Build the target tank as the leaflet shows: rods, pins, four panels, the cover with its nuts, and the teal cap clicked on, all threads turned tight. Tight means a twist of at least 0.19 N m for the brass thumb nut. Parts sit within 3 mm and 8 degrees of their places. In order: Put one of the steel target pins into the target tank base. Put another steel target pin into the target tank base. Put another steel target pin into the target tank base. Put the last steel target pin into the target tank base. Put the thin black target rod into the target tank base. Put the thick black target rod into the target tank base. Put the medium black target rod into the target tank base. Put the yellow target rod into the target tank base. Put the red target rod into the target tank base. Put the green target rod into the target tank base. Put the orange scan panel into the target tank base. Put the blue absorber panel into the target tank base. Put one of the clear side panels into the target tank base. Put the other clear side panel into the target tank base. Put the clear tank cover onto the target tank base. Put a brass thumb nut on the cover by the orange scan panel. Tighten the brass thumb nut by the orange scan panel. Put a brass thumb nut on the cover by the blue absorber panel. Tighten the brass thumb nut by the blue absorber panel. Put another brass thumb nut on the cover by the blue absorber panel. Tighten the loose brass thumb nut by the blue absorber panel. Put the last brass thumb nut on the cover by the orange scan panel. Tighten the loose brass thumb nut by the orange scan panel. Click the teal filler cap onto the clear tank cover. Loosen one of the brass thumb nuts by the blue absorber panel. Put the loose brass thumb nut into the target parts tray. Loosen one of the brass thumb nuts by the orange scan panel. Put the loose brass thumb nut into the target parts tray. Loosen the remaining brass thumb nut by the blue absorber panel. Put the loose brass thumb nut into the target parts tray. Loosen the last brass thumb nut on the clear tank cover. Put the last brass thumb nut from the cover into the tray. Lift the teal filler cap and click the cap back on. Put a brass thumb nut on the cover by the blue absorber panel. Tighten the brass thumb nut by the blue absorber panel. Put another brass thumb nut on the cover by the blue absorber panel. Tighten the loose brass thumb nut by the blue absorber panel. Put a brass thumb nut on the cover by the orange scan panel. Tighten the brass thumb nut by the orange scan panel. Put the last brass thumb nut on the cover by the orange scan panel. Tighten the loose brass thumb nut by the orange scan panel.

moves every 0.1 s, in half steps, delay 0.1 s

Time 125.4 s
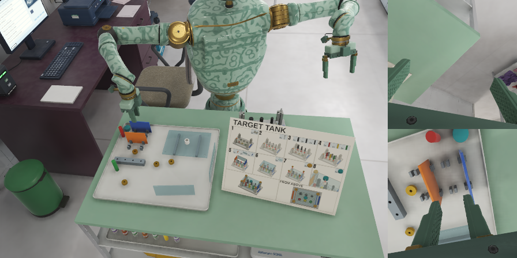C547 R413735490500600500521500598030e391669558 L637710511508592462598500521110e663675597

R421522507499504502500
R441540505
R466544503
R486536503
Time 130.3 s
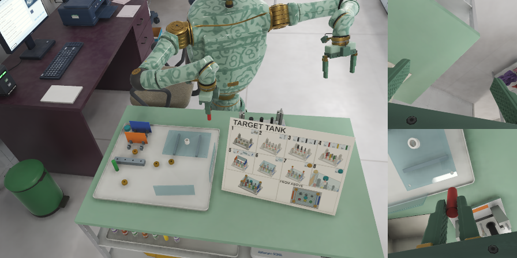C547 R500723480498600500523501597014e431688498 L637710511508592462598500521110e663674597

R605500488
R604500490e598502474
R602500489e599506481
R602500489501500498500e601504489
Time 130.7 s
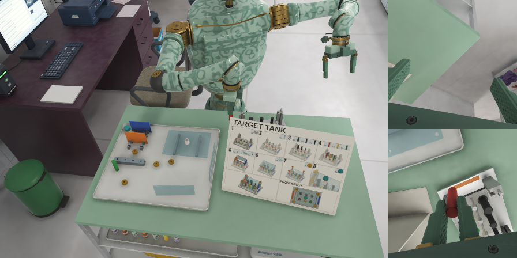C547 R523723478498600500523501597014e453687491 L637710511508592462598500521110e663675597

R592508489e588508496
R575522493e573520503
R551540493
R526556496
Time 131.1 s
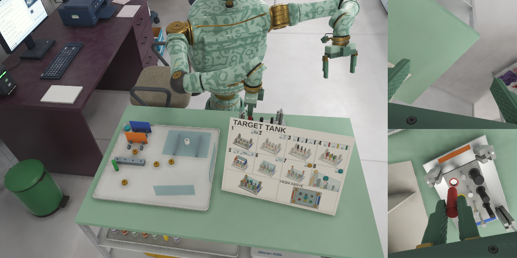C547 R541726476497600500522501597014e472688489 L637710511508592462598500521110e663675597

R508566497
R501570498
R498562499
R498546499e500542511
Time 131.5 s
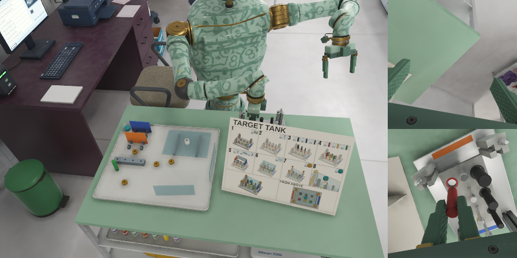C547 R544740475498600500522500597014e476699491 L637710511508592462598500521110e663675597

R498528499
hold
hold
hold
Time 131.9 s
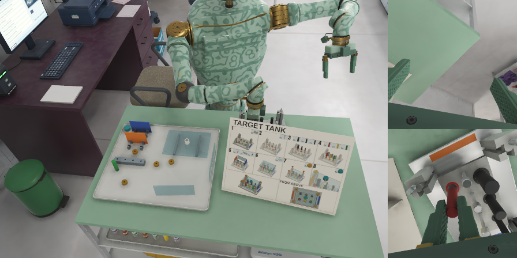C547 R543745475498600500522501597014e476705493 L637710511508592462598500521110e663675597

R497506501
R497512503
R497514503
R497512501
hold
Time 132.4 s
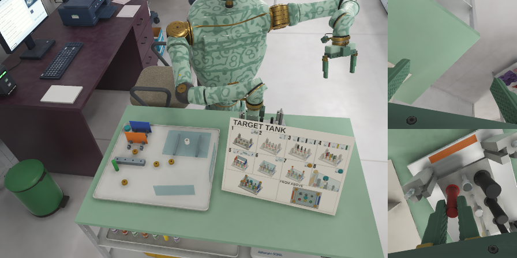C547 R543747476498600500523501597014e475706493 L637710511508592462598500521110e663675597

hold
hold
R499504502
R499508502
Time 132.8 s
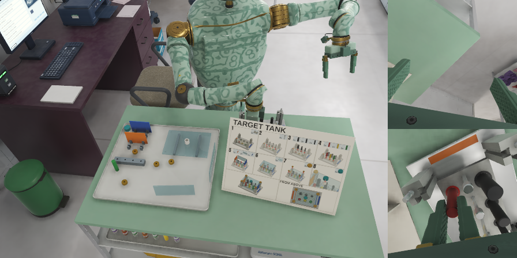C547 R543748475499600500523501597014e475707494 L637710511508592462598500521110e663675597

R500508500
R500506500500500500510
R500502500500500500508
R499496502
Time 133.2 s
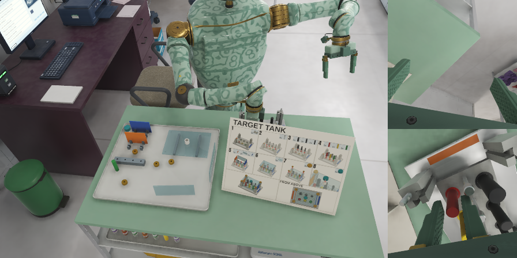C547 R543750476498600500522500597024e475708494 L637710511508592462598500521110e663675597

R499482502
R499466502498500499508
R497446501
R492436503
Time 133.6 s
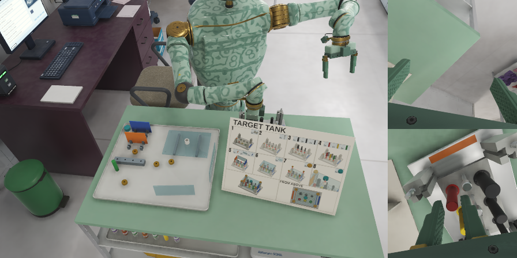C547 R543745476499600499522501597030e475705493 L637710511508592462598500521110e663675597

R474446504e476464490
R451466507e455480494
R426482510e429492498
R408494513
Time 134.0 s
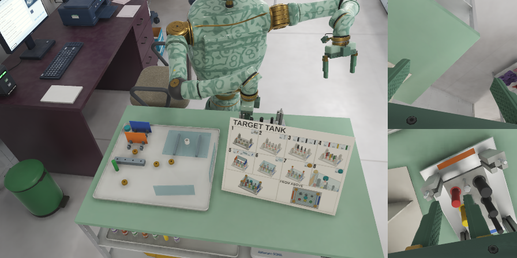C547 R536735477499600499523501597030e469698491 L637710511508592462598500521110e663675597

R397500513
R391500510
R389500505e399504529
R387502500e399508537
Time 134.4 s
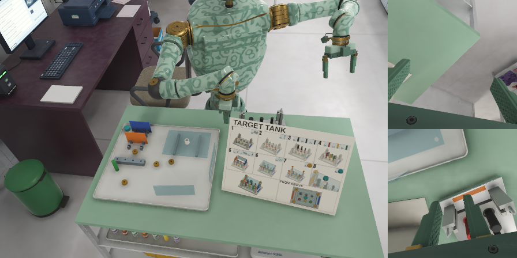C547 R514735479499600499523501597030e448697493 L637710511508592462598500521110e663675597

R388502493e406504542
R387500489e412500547
R389500485e419500552
R391500480
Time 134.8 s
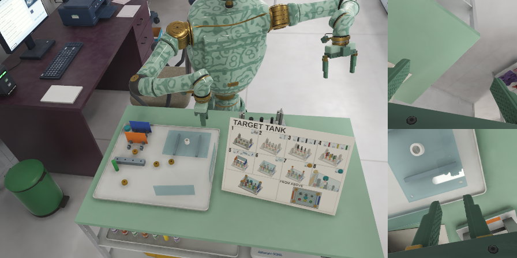C547 R490735477500600500523500597030e427698502 L637710511508592462598500521110e663675597

R392500473
R391500469
R395500466
R396500462498500499500
